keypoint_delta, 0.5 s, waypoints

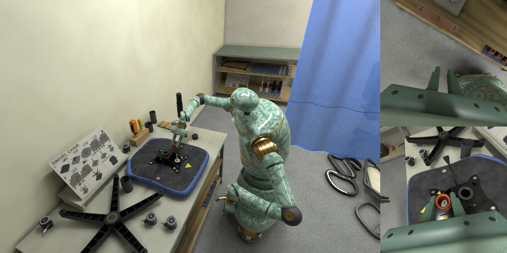R -147 897 1088, -37 70 -61, -86 0 52, 32. L 152 1144 732, -22 98 -1, 13 4 99, 18. Base. Camera 1745, -3 57 82, 100 5 0

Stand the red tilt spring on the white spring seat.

R497493480516500496518500481 L500500500500500500500500500 B500500500
